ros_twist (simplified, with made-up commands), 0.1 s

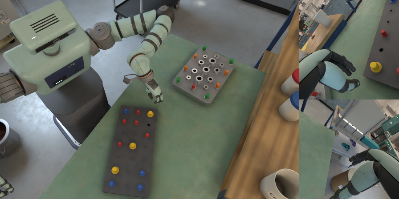R 508 -324 335, 0 0 -100, 98 -21 0, 81, tips 13 -10 103, 18 89 104, 3 90 105. L 504 224 89, 0 1 -100, -99 -13 0, 17, tips 12 -25 104, 20 -53 106, 6 -54 106. Base. Camera 845 -125 908, -37 35 -86, 68 74 1

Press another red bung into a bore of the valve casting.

right_twist: {linear: {x: 0.001, y: -0.004, z: -0.001}, angular: {x: 0.00, y: 0.00, z: 0.00}}
right_gripper: {position: 0.081}
right_thumb: {thumb_x: 0.000, thumb_y: 0.000, thumb_z: 0.000}
right_index: {index_x: 0.000, index_y: 0.000, index_z: 0.000}
right_middle: {middle_x: 0.000, middle_y: 0.000, middle_z: 0.000}
left_twist: {linear: {x: -0.052, y: -0.192, z: -0.030}, angular: {x: -0.01, y: 0.01, z: -0.42}}
left_gripper: {position: 0.017}
left_thumb: {thumb_x: 0.000, thumb_y: 0.000, thumb_z: 0.000}
left_index: {index_x: 0.000, index_y: 0.000, index_z: 0.000}
left_middle: {middle_x: 0.000, middle_y: 0.000, middle_z: 0.000}
cmd_vel: {linear: {x: 0.000, y: 0.000}, angular: {z: 0.00}}
